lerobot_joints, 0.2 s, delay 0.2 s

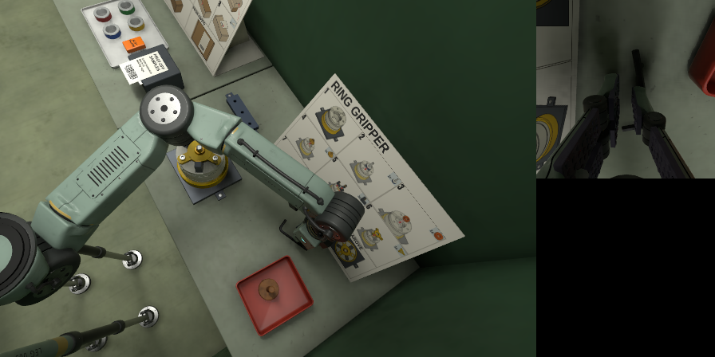R joints -29 105 92 90 -105 -92 12, 741 -148 28, -4 6 -100, -96 -30 3, 12. Torso joints 616. Base. Camera 537 -190 760, 24 27 -93, 90 -42 11
{"j1.pos": -28.7, "j2.pos": 104.7, "j3.pos": 91.6, "j4.pos": 90.4, "j5.pos": -105.3, "j6.pos": -92.5, "j7.pos": 11.7, "grip.pos": 10, "t1.pos": 616.2, "forward.pos": 0.0, "left.pos": 0.0, "turn_left.pos": 0.0}

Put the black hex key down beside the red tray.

{"j1.pos": -29.8, "j2.pos": 107.0, "j3.pos": 88.9, "j4.pos": 90.0, "j5.pos": -107.5, "j6.pos": -94.3, "j7.pos": 12.9, "grip.pos": 25, "t1.pos": 616.3, "forward.pos": -0.1, "left.pos": 0.0, "turn_left.pos": 0.0}
